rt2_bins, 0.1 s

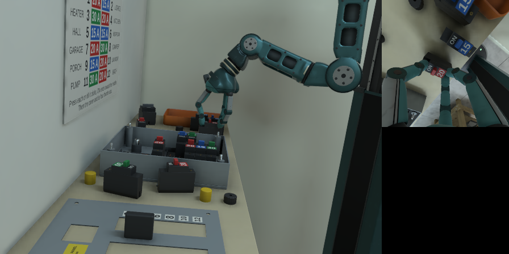R 350 -118 61, 0 0 -100, -99 13 0, 27, tips 0 -47 154, 8 4 154, -8 5 154. Base. Camera 605 980 300, -15 -96 -23, -99 13 10

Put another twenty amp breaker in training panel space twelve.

0 128 128 128 128 128 128 233 128 128 128 128 128 128 128 128 128 128 128 128
